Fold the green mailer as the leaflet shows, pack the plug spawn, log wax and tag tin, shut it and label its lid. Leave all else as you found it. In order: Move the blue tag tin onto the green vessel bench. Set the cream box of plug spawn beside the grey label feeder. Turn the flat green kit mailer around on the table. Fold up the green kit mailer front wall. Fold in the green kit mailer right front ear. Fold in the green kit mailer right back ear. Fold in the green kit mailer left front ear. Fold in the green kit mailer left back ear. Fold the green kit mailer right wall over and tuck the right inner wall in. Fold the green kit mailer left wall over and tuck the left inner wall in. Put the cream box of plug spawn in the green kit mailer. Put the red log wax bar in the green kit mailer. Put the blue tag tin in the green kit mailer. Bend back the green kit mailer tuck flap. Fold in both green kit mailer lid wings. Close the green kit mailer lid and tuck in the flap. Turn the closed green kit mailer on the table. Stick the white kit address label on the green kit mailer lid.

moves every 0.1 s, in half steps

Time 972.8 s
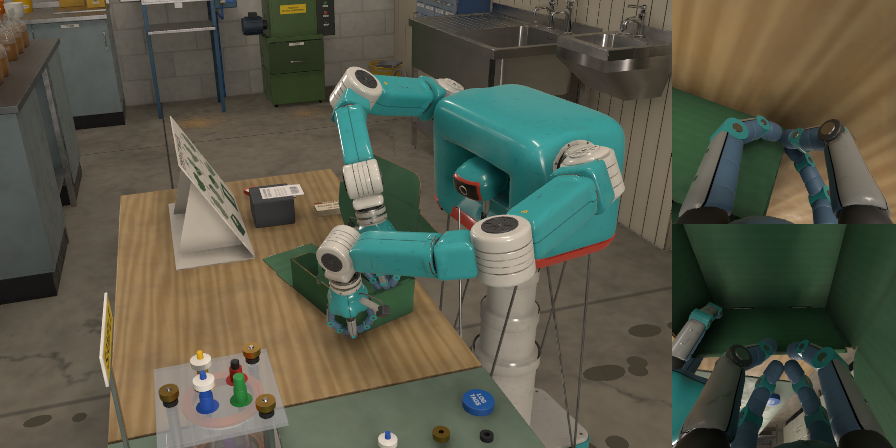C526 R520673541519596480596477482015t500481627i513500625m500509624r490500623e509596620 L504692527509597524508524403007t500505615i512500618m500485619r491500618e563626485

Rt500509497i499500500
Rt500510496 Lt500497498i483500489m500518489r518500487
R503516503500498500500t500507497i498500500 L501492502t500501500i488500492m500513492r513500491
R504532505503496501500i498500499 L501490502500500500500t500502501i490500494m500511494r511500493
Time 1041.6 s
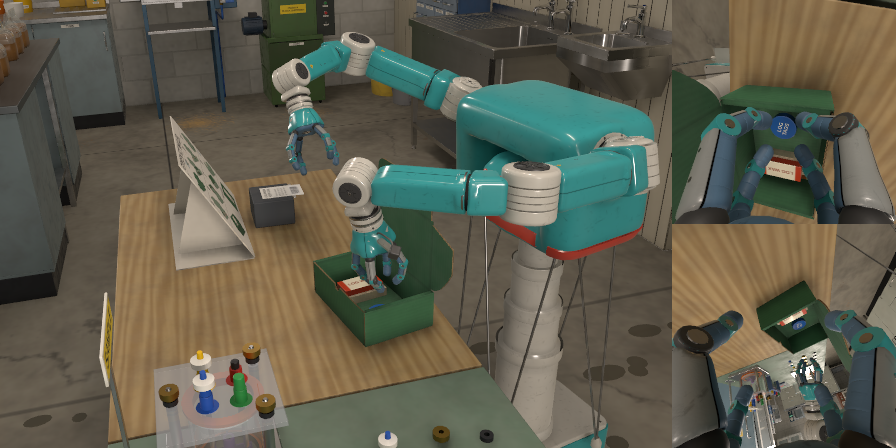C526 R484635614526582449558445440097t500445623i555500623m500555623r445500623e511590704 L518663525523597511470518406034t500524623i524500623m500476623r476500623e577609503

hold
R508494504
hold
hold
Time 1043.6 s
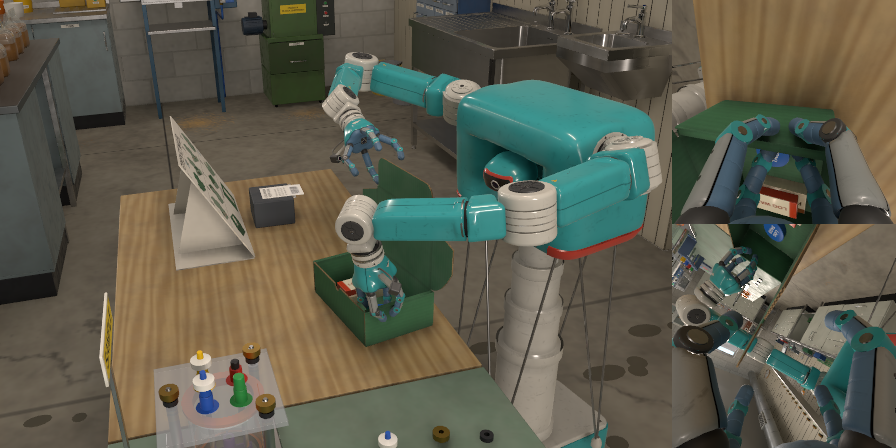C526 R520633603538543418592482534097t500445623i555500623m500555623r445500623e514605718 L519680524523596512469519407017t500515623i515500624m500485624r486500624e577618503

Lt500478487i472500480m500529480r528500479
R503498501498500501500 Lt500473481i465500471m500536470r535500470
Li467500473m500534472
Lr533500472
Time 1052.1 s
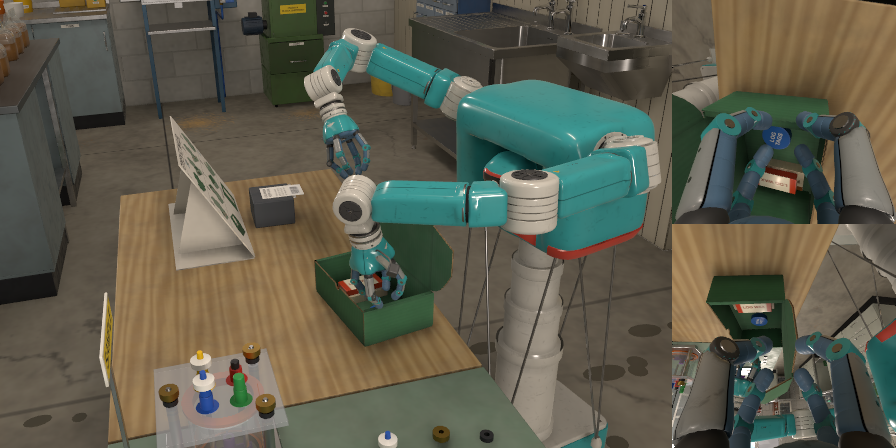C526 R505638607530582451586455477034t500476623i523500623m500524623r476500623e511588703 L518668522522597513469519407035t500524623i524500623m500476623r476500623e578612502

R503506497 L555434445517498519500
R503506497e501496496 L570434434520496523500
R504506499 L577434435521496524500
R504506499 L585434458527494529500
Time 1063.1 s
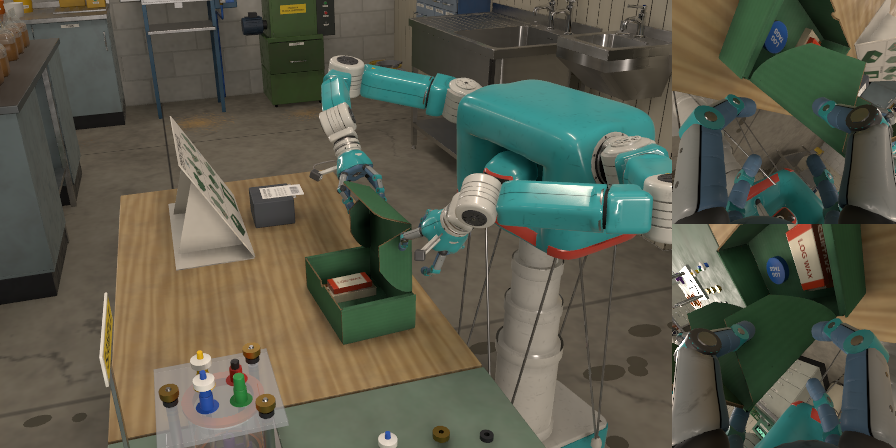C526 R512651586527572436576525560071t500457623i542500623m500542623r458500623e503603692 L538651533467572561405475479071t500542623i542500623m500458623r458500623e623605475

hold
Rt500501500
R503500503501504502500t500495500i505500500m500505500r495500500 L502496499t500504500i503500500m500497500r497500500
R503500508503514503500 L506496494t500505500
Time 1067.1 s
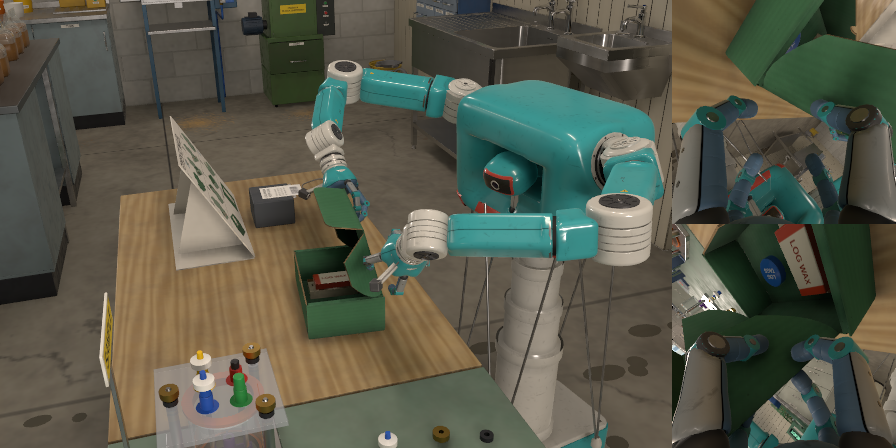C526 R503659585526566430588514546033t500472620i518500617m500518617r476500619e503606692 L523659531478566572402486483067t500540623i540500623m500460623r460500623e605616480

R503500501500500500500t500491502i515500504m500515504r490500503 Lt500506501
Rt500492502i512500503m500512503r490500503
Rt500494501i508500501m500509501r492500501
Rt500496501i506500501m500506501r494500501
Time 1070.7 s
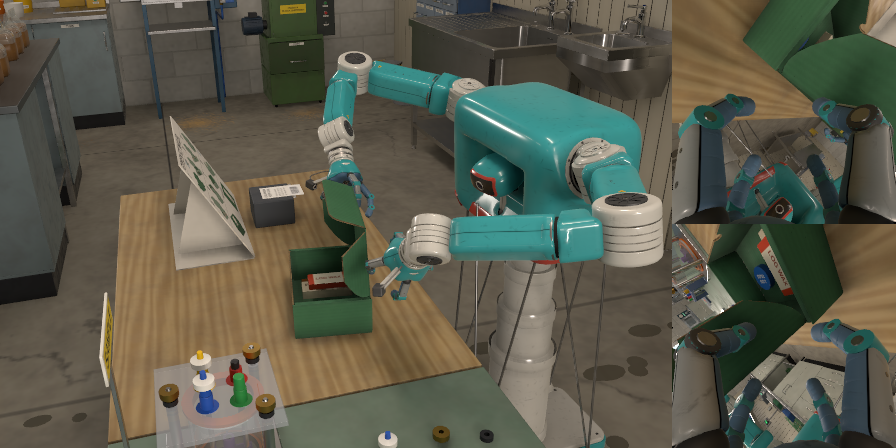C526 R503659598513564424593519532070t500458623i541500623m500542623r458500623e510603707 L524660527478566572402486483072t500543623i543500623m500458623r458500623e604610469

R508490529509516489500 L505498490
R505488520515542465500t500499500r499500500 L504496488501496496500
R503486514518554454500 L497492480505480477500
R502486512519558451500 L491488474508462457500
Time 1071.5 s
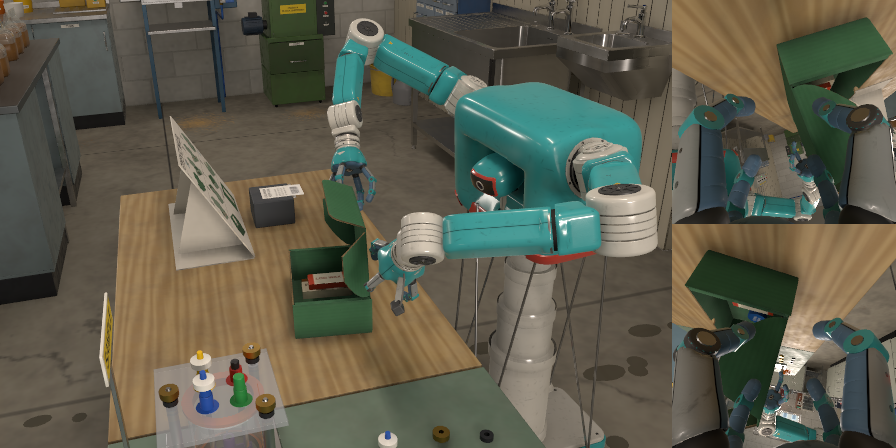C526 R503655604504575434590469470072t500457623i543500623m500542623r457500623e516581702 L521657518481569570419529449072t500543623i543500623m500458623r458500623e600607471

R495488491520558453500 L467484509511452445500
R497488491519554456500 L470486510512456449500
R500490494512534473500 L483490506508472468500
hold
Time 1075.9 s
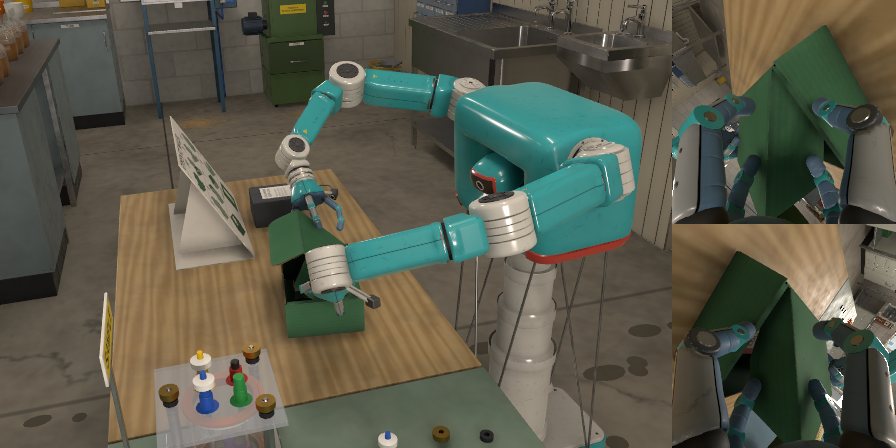C526 R486667587530564429493427432073t500457623i543500623m500544623r457500623e504606684 L495668531501560580523578442072t500543623i543500623m500457623r458500623e564618493

R488504519508504504500r499500500 L487500494492498501500
R484506522511506509500m500493500 L488502489486496503500
R484502522515508512500t500497500i503500500m500497500r496500500 L490502484483494506500
R490478527511506509500t500493500i507500499m500503500r492500499 L495500487487496505500
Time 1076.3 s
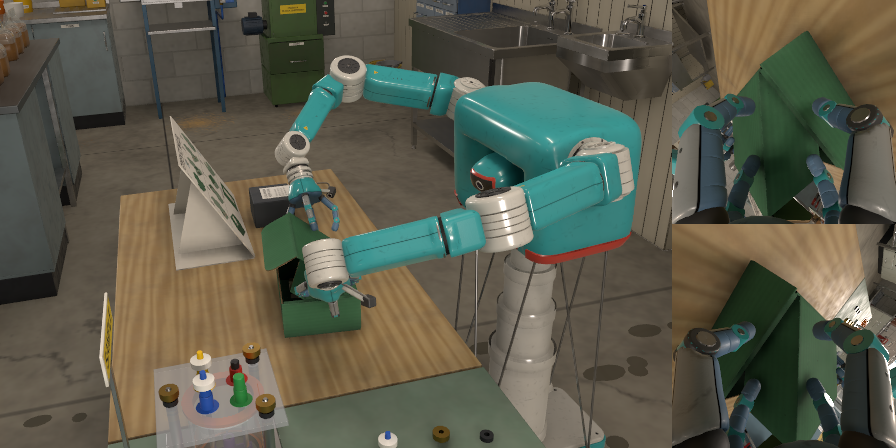C526 R483668591523571433494433426071t500457623i543500623m500541624r456500624e505601685 L492669528498567575522573435073t500543623i543500623m500457623r458500624e563616494

R493454534506502504500t500497501i503500500m500501500r497500500 L498498494494498502500
R488438525499490509500t500497501i503500500m500506500r498500500
R477436506494476519500t500499500m500505500 Lm500503500
R461438480490462533500m500505500 L502498499
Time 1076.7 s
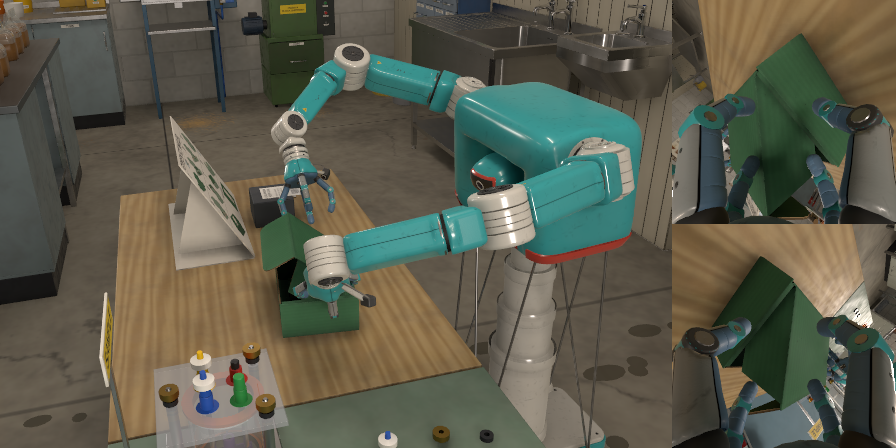C526 R480658596522573435501433426078t500453624i547500623m500544624r452500623e507595688 L491669527497568573522572434074t500543623i543500623m500455623r458500624e563616494

R448442459488450544500
R446448447487446547500 Lm500504499r499500499
R448452440487446547500
R464474419489460536500
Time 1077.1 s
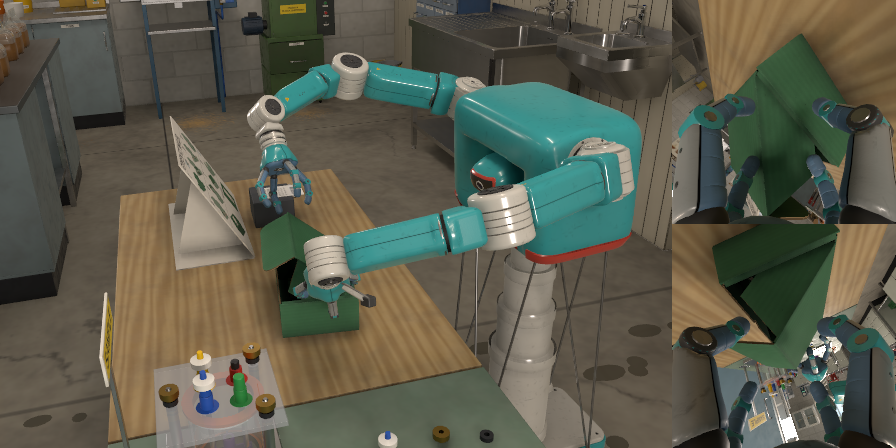C526 R467646586523574437554437444082t500452623i547500623m500547624r452500623e505599672 L491669527497568573522572434074t500543623i543500623m500456623r457500623e564616494

R485502401493476522500
R498526427495490510500 Lm500504500
R500534470 L502496499t500504500i503500500m500501500r497500500
R497524499 L504476488t500507500i507500500m500497500r493500500
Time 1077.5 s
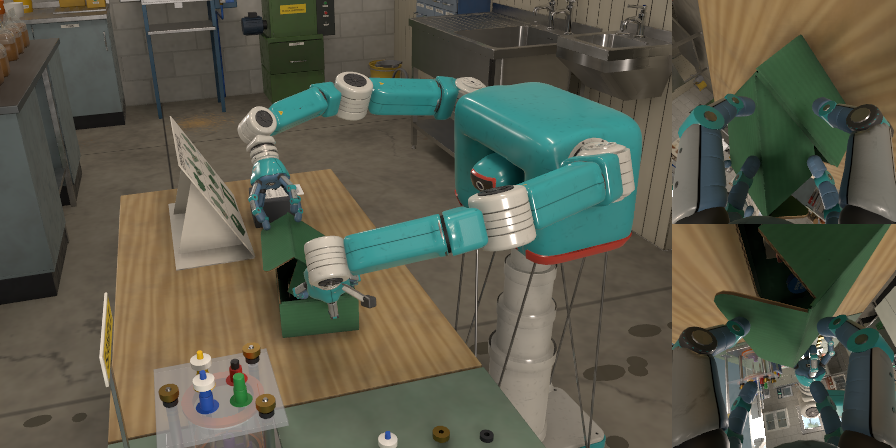C526 R465650571523574437566441454082t500452623i547500623m500547624r452500623e507606655 L491669527497568573522572434073t500543623i543500623m500456623r457500623e564615494

L512454473498502501500t500503500i503500500m500499500r497500500
R502500499501500502500 L526448470491510505500t500506500i507500500m500492500r493500500
L541454484482522510500
Ri501500500 L558470503469534515500
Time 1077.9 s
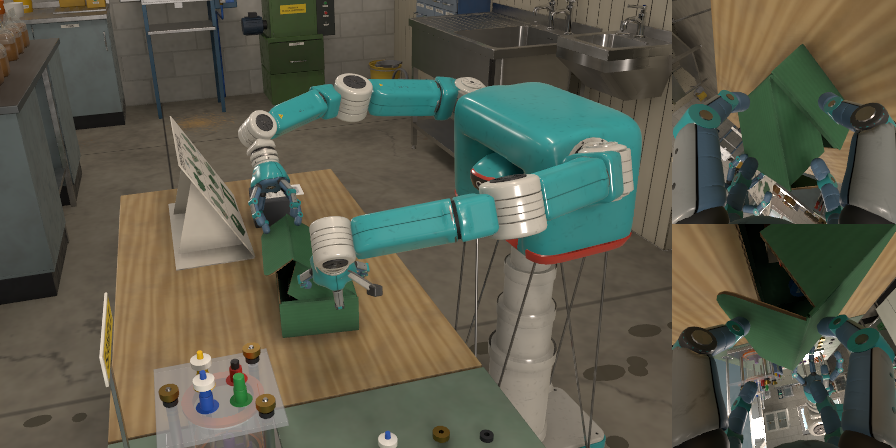C526 R465651571522574437566441453082t500452623i548500623m500547624r452500623e507607655 L496660522500573568514568428085t500550623i550500623m500451623r450500623e568608490

L572484518458546521500
L579492526453552525500e545428482
L580494530453552525500
L581494531453552525500
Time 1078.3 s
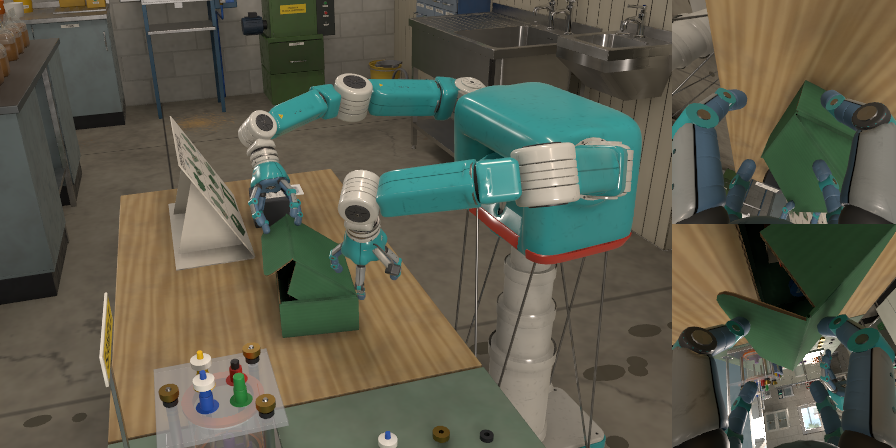C526 R465651571522574437566441453082t500452623i548500623m500547624r452500623e507607655 L510658525505590544480544413089t500551623i552500623m500449623r448500623e578593485

L578498535455552522500
Rt500501500 L566510556458546521500
L548524579465538516500
L519540597478524510500
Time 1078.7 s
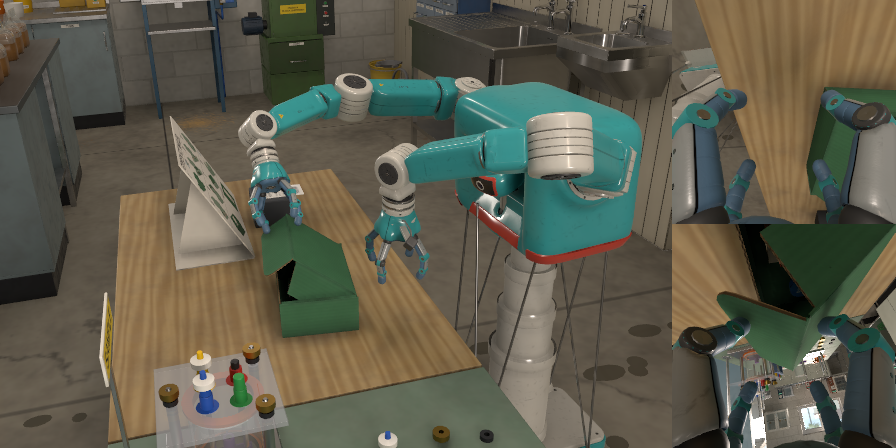C526 R465651571522574437566441453082t500452623i548500623m500547624r452500623e507607655 L526661537498599510441507419089t500551623i552500623m500449623r448500623e580583488

L490550607
L476554610e415518578
L475554606500500500500e421520584
L479550592
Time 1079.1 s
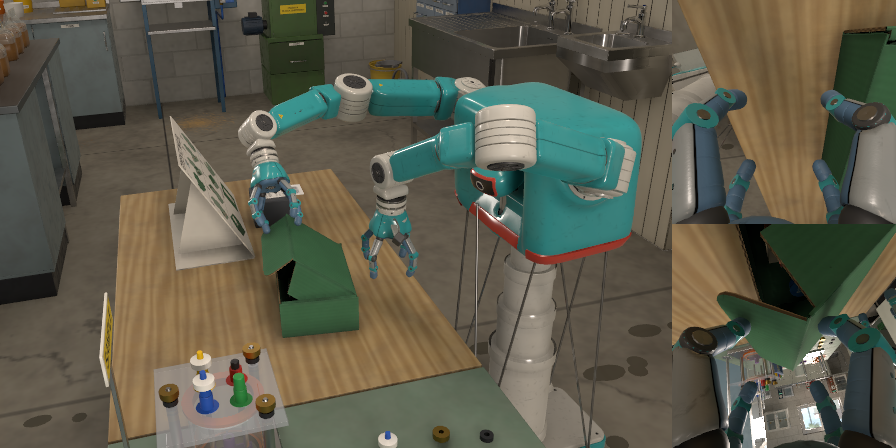C526 R465651571522574437566441453082t500452623i548500623m500547624r452500623e507607655 L522673559497600506438503422089t500551623i552500623m500449623r448500623e563586505

L480544572
Rt500499500 L479534550
L475522532
L484510516
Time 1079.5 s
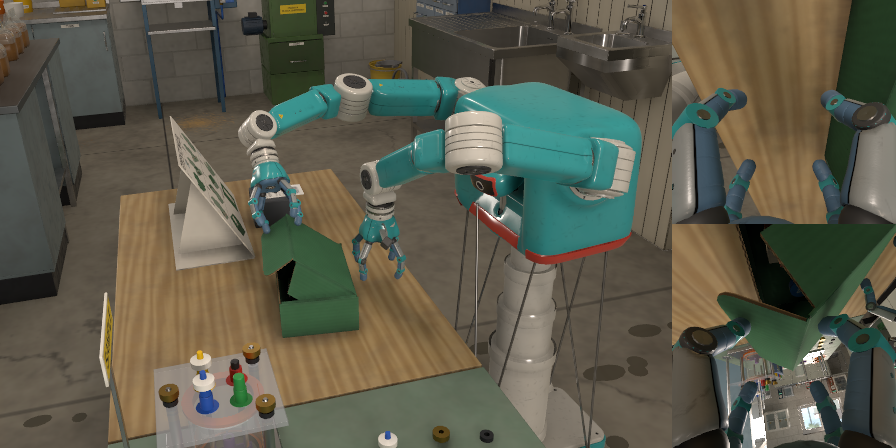C526 R465651571522574437566441453082t500452623i548500623m500547624r452500623e507607655 L518680571497600506438503422089t500551623i552500623m500449623r448500623e555592516

hold
Ri499500500
hold
L500496500
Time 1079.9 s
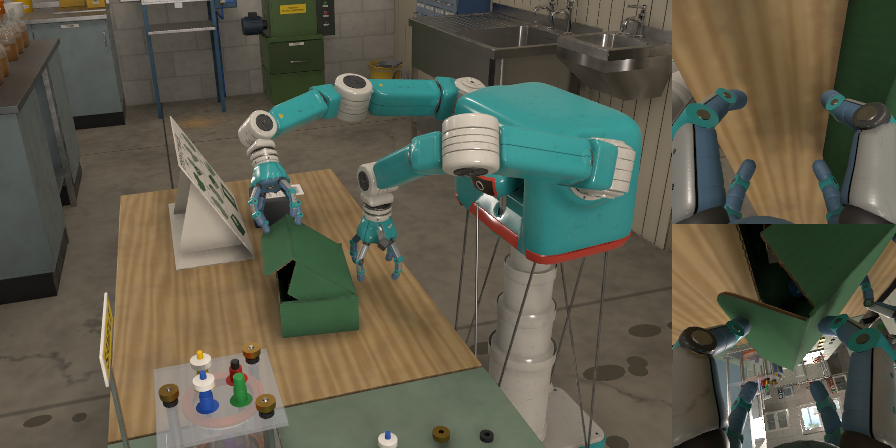C526 R465651571522574437566441453082t500452623i548500623m500547624r452500623e507607655 L517681572497600506438503422089t500551623i552500623m500449623r448500623e554593516

hold
Re498516501
R500496500e495528504 Le500500500
Re495538504
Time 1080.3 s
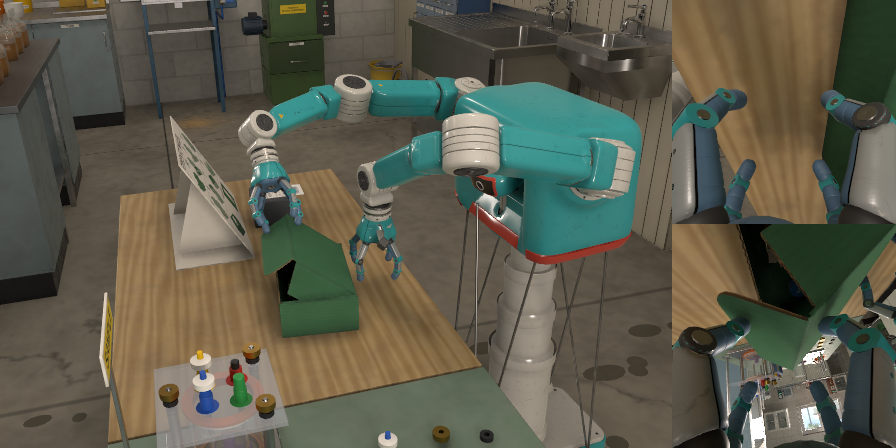C526 R465651571522574437566441453082t500452623i548500623m500547624r452500623e506609655 L516681572497600506438503422089t500551623i552500623m500449623r448500623e554593516

Re497532503
Re497524499
R500496500e502524499
Re501524497
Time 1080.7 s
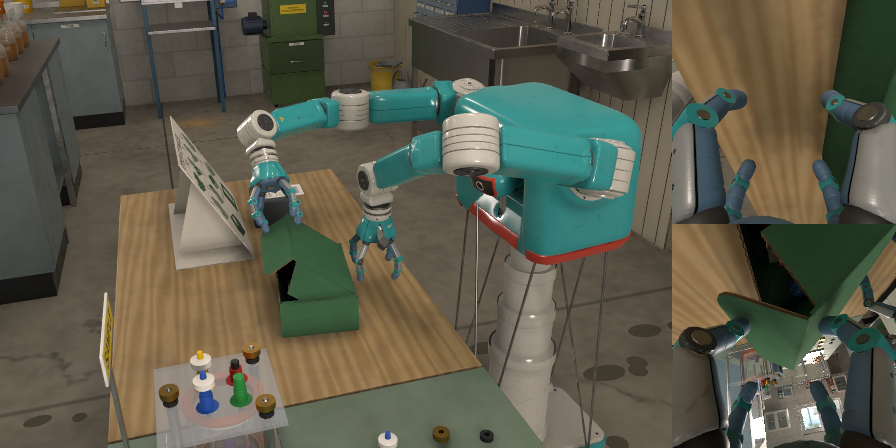C526 R465651571522574437566441453082t500452623i548500623m500547624r452500623e506615655 L516681572497600506438503422089t500551623i552500623m500449623r448500623e554593516

Ri498500500e501524497
Re503524497
R498498501499500498500e506520485 L498496501
R494502502499500492500e511506471 L491498503
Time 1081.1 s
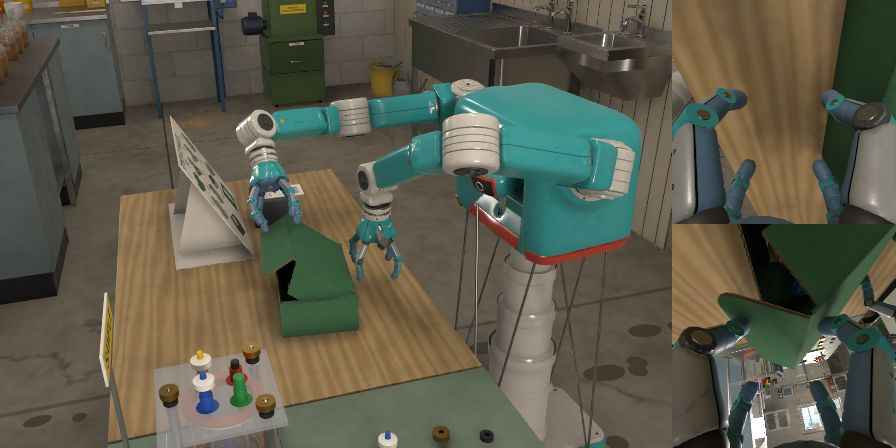C526 R465651571523574437565441453082t500452623i548500623m500547624r452500623e506620653 L516681572497600506438503422089t500551623i552500623m500449623r448500623e554593516

R492508501500498487500e522490446 L487500505500498500500
R494510502499498485500e532478426 L484498503
R505510502500500487500e517490458 L491496503
R518512502501500491500e494522519
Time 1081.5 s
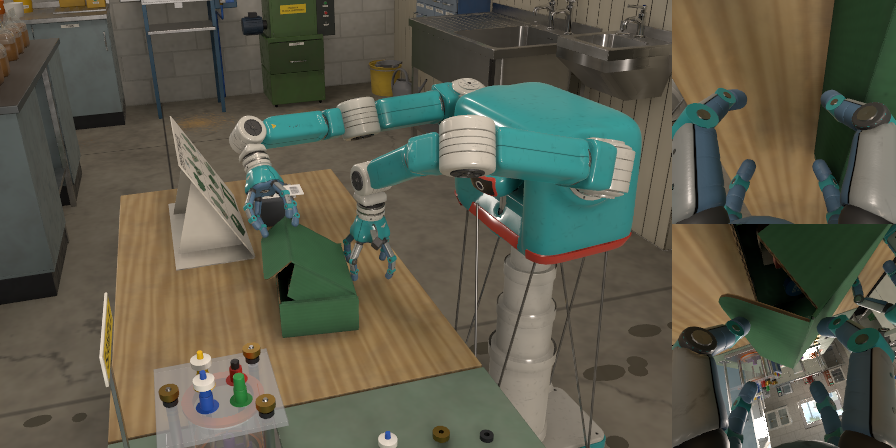C526 R465653571531571437559434454083t500452623i547500623m500547624r452500623e511617642 L513681573497600506438503421089t500551623i552500623m500449623r448500623e553594518

R521514505t500501500i501500500e477540555
R521512505499500503500i501500500
R523512505500500506500
R525512504501500508500
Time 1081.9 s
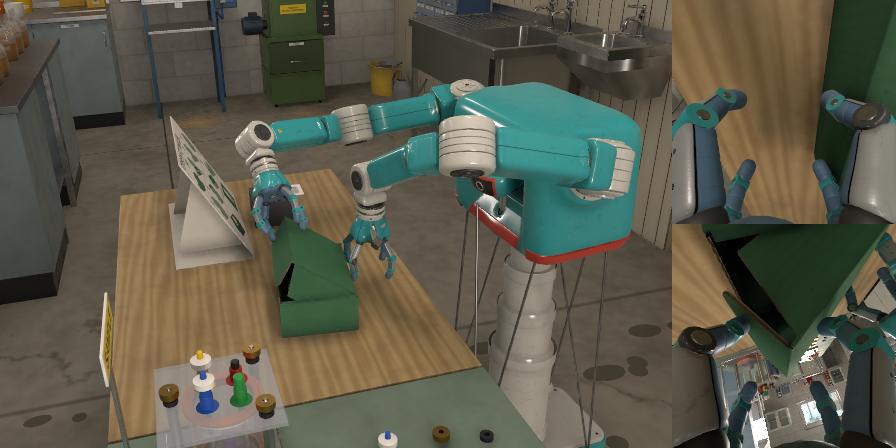C526 R468656572531571437559434454083t500451623i547500623m500547624r452500623e506625654 L513681573497600506438503421089t500551623i552500623m500449623r448500623e553594518

R520514504i501500500
R511516502500500500500
R502518499500500494500
R496518499499500490500
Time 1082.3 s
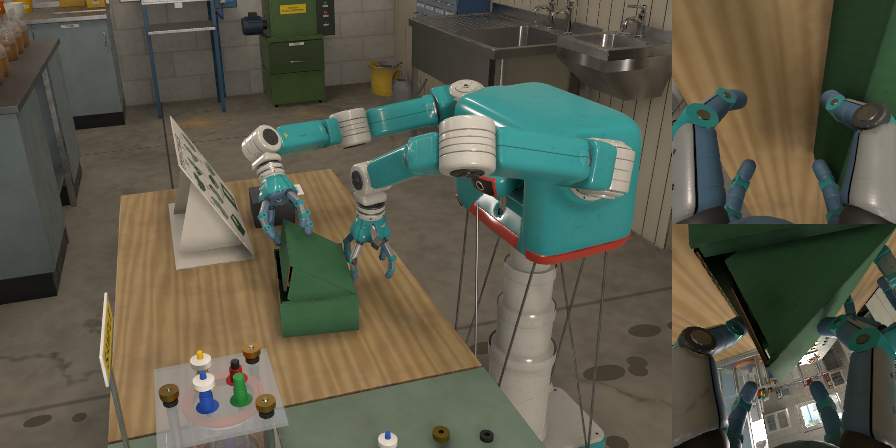C526 R471660573531572437560434454083t500451623i547500623m500547624r452500623e506628657 L513681573497600506438503421089t500551623i552500623m500449623r448500623e553594518

R496514499499500490500
Rt500503501
R502502499i502500501
hold
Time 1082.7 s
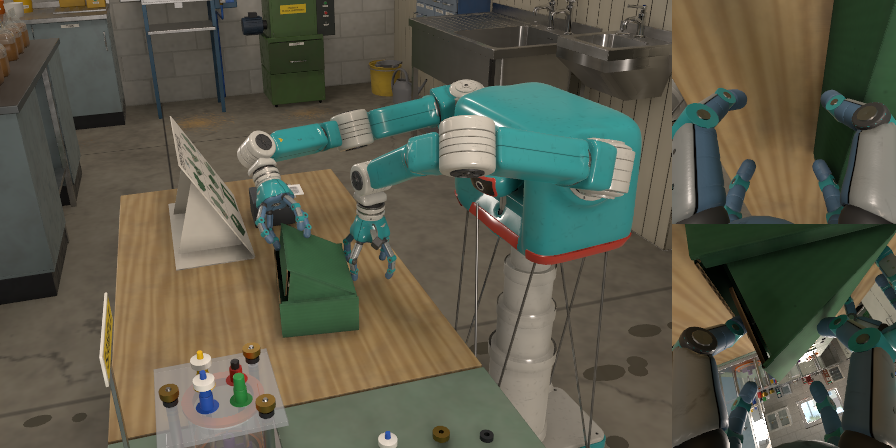C526 R470661572534570437556431454083t500451623i547500623m500547624r452500623e507628654 L513681573497600506438503421089t500551623i552500623m500449623r448500623e553594518

Rt500503500
R498504501497502497500
R490508501490506491500t500504499
R486510503486506490500i502500500
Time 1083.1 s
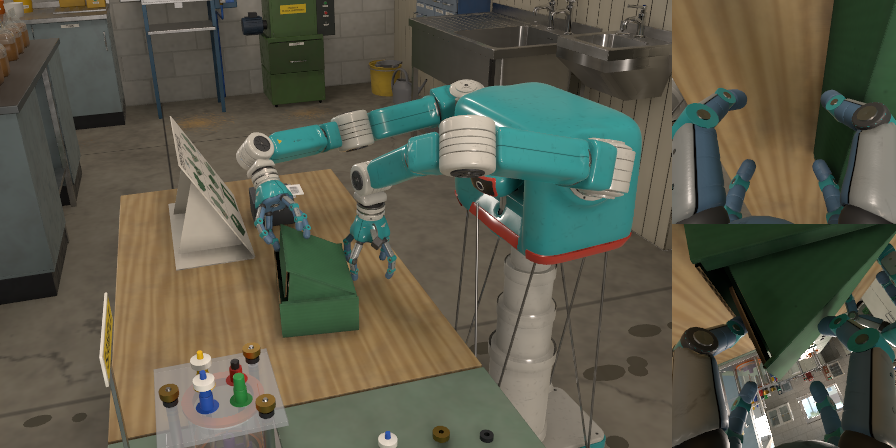C526 R469662573535567434553428455083t500451624i549500623m500547624r452500623e507628653 L513681573497600506438503421089t500551623i552500623m500449623r448500623e553594518

R484508503485506494500
R484504503485506512500i499500500
R486498503486504532500
R491498503489502548500t500500501i495500500
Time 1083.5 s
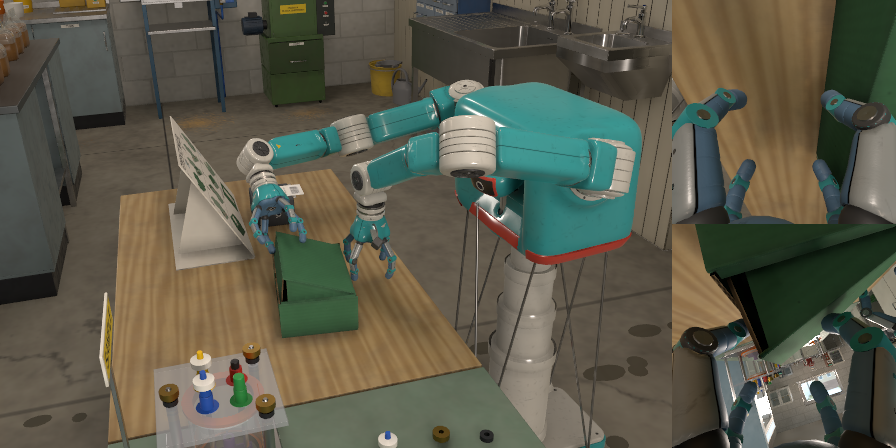C526 R466663573528562427557428461080t500454623i551500623m500547624r452500623e506633659 L513681573497600506438503421089t500551623i552500623m500449623r448500623e553594518

R498506501494500555500t500498500
R504514499500500555500i496500500
R507516496506500549500
R507512496509502537500
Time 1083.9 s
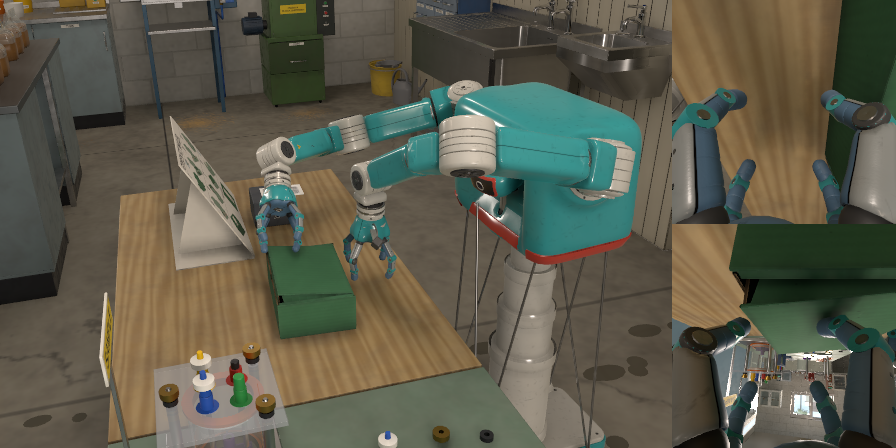C526 R465665573506567426578451462082t500452623i547500623m500547624r452500623e505635671 L513681573497600506438503421089t500551623i552500623m500449623r448500623e553594518

R505506496507502519500
R502502499502500506500i501500500
Ri502500500
Ri503500501
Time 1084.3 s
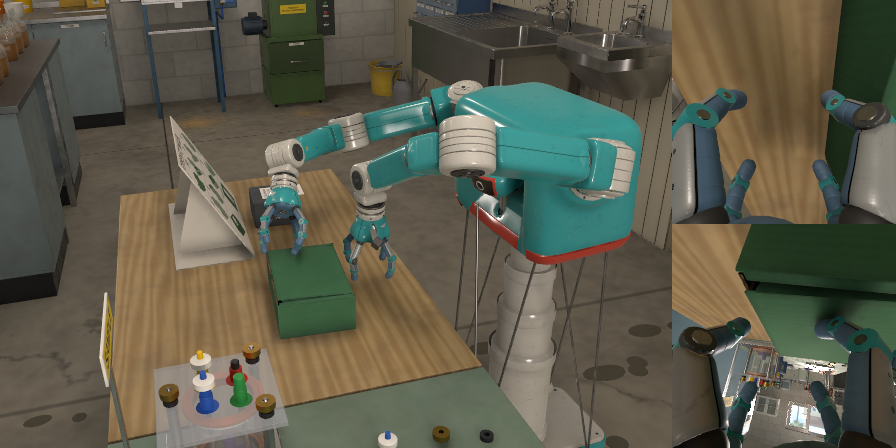C526 R466667572497571429583463459082t500452623i545500623m500547624r452500623e504635672 L513681573497600506438503421089t500551623i552500623m500449623r448500623e553594518

R502496499i504500501 L504498488t500493500i495500500m500506500r506500500
R504488501i505500501 L513496451t500487500i489500500m500513500r513500500
R508486499508500499500 L522494416i489500500
R516496490530498494500i503500500 L527492402t500501500i498500500m500503500r503500500
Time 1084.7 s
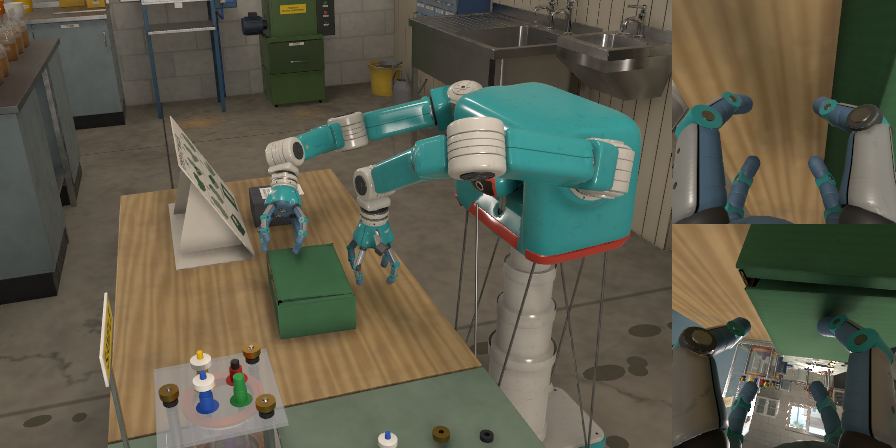C526 R466666572497572431583463459082t500452623i548500624m500547624r452500623e504633672 L515681563497600506438503421070t500541623i544500623m500458623r457500623e557593510

R520508485549496487500i500500499 L527494402t500492498i484500497m500515497r515500497
R519514483559496486500 L526496402t500498500i496500500m500503500r503500500
R517516488553496488500 L522494404497498499500t500489498i486500498m500513498r513500498
R513514494530498494500 L511488403493496498500t500500501i502500501m500496502r497500502
